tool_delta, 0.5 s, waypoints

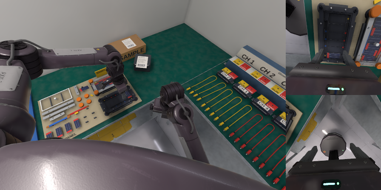R 101 579 235, 0 100 0, 98 0 -21, 110. L -132 648 413, 0 100 0, -52 0 85, 64. Camera 721, 0 85 52, 100 0 0

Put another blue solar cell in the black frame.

R500499500500500500500 L698487502500500500502
